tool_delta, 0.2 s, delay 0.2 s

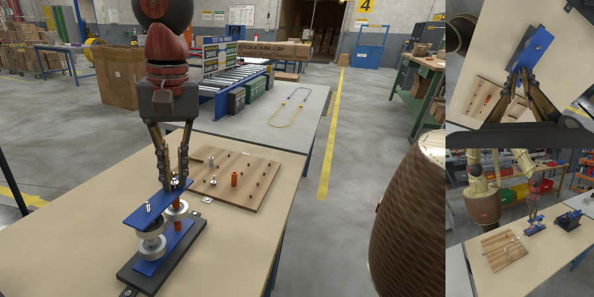R -83 254 380, -1 100 0, -99 -1 -15, 14. Base. Camera 396, 1 45 89, 100 -3 0

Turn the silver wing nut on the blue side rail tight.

R500500500499499565495 B500500500
